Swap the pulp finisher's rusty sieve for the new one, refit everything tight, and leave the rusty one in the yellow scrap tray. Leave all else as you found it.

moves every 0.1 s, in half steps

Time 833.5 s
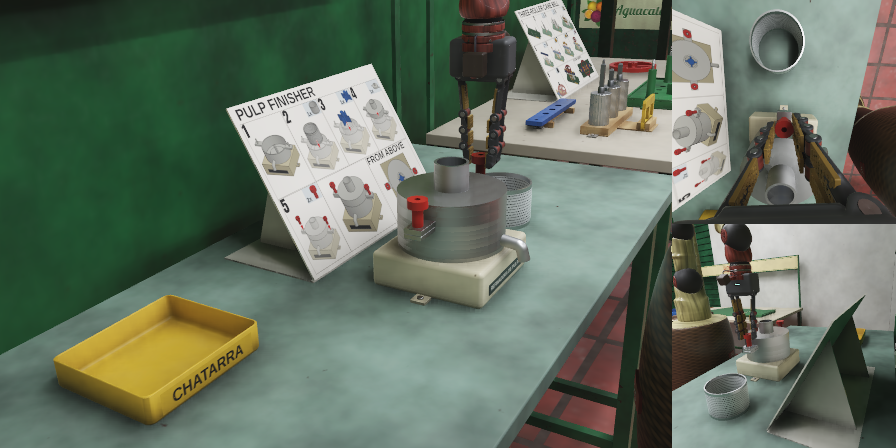C521 R554583533500600500592500462027e600446467

R503498497499384498500
R503498497499392498500
R503496497500408500500
R503494497500444500500
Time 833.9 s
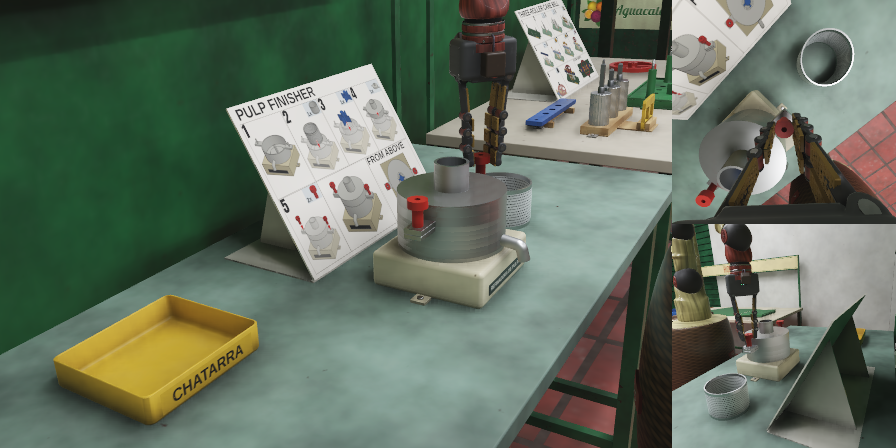C521 R555583532500600501595500530027e600446467

R503490497500478500500
hold
hold
hold
R501480496
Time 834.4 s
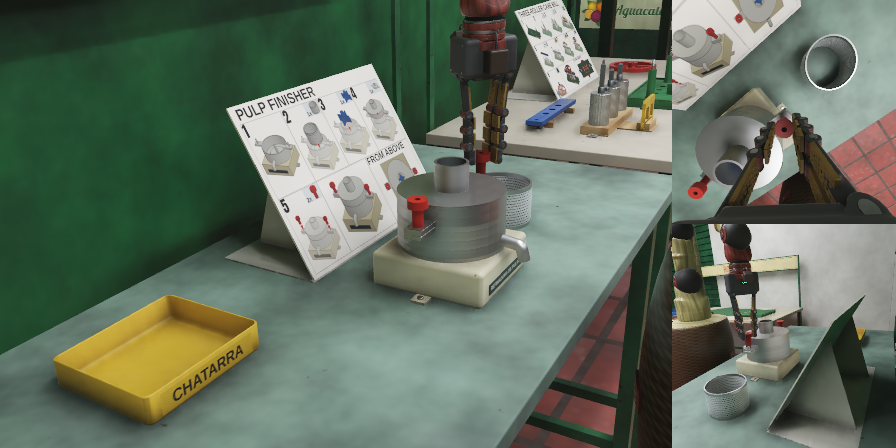C521 R555583532500600501594500534027e601445466

R505464496500502500500
R525450494500518500500
R546452492500540500500
R560470491500568500500
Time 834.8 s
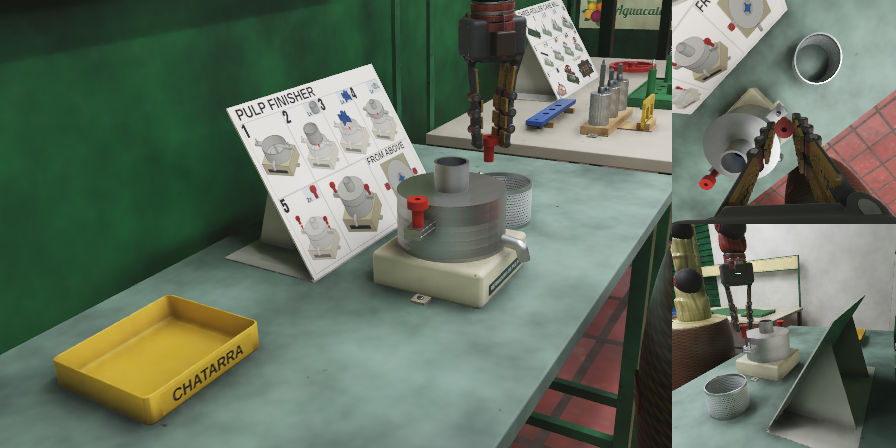C521 R559575532500600501598500521027e605442462

R564492490500592500500
R560512491500604500500
R550520493499608498500
R540524494499608498500
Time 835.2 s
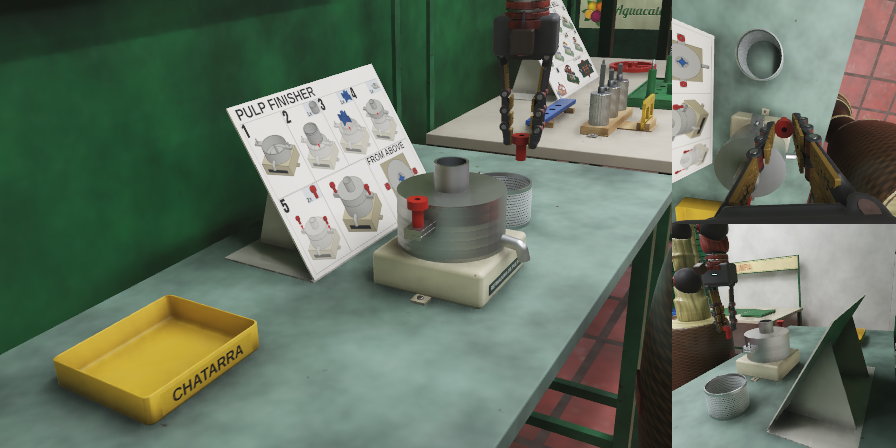C521 R570576530500600500593500463027e610441459

R536526493502608499500
R534530494502608499500
R534530494502608499500
R530532495500608500500
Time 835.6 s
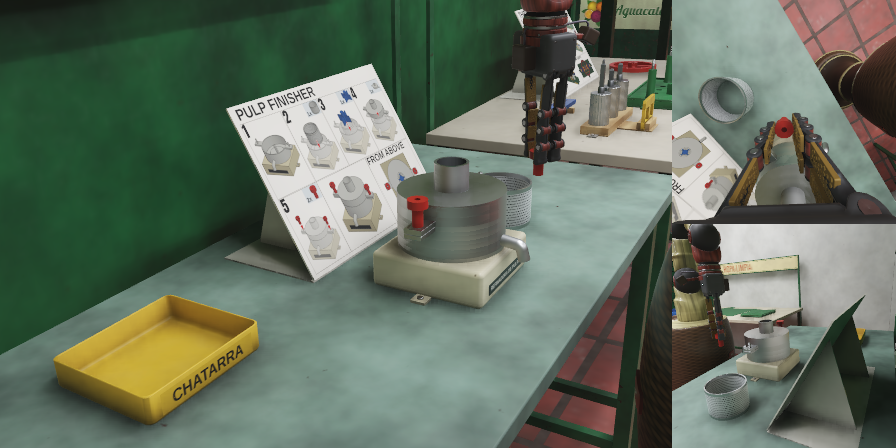C521 R578583530501600500531500405027e611442461

R527534493501608502500
R525538494503608501500
R525540494502608499500
R525546494500608500500
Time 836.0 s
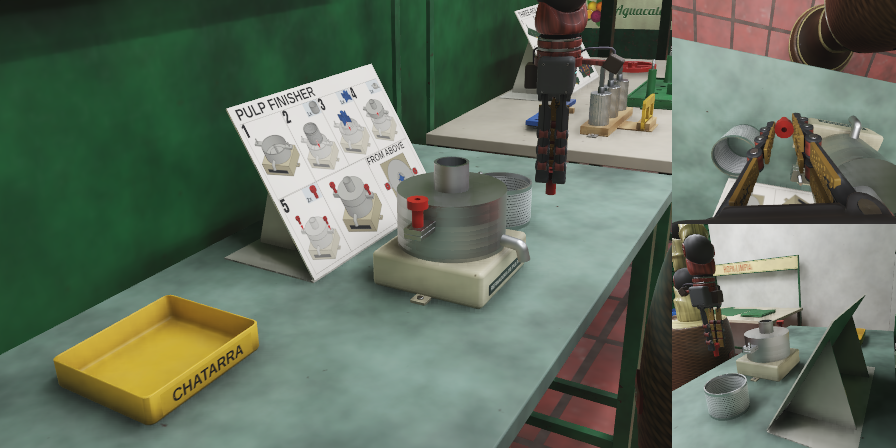C521 R582590529500600500465500406027e611444465

R524552497500606500500
R524566497502594499500
R522578495502578499500
R515572495503548501500
